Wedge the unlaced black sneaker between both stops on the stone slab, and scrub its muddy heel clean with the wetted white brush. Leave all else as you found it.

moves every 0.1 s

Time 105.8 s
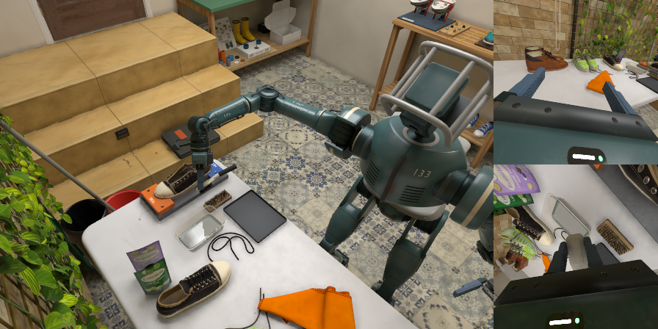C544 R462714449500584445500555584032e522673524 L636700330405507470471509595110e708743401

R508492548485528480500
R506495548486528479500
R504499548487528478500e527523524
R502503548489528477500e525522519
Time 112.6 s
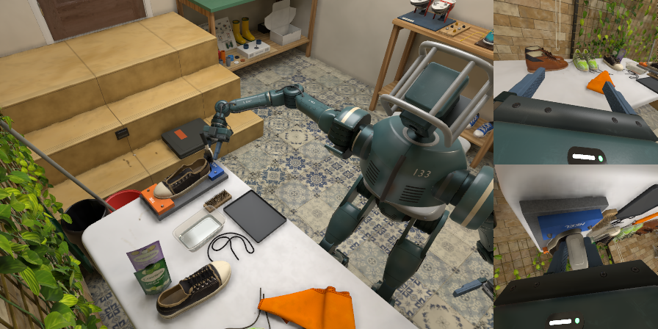C544 R463731500477557421592487463032e550687547 L636700330405507470471509595110e709743401

hold
hold
R499500499
R502500496499502498500
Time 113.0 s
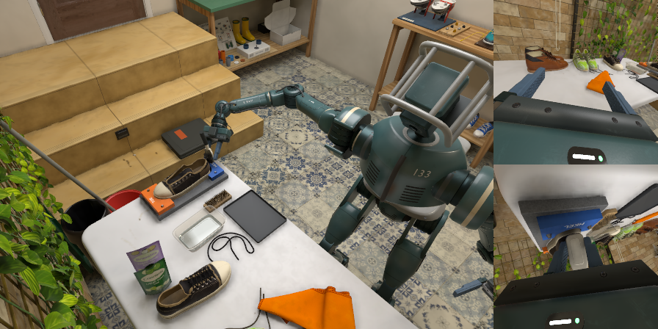C544 R463731500477557421592487463032e550687547 L636700330405507470471509595110e709743401

R509500492498508494500
R506500494496511492500
R493500503495512491500
R482500509494512491500
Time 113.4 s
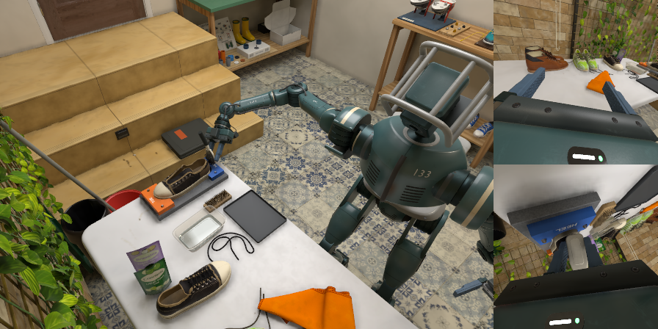C544 R465731498472556422585477453032e553686549 L636700330405507470471509595110e709743401

R479500511494512491500
R490500504494513492500
R509499492494513493500
R520499481493513493500
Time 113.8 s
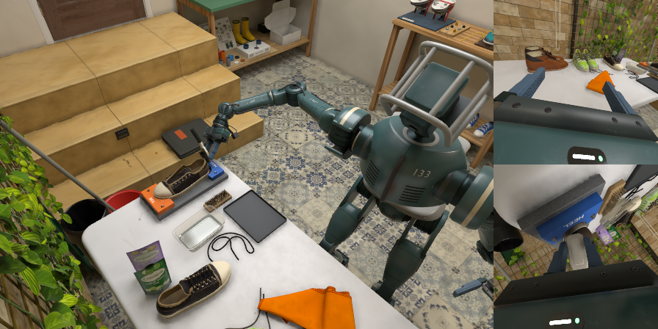C544 R460731501465553423571462441032e555685549 L636700330405507470471509595110e709743401

R520499475493512492500
R510499483492512493500
R496499500492512494500
R488500513493511495500
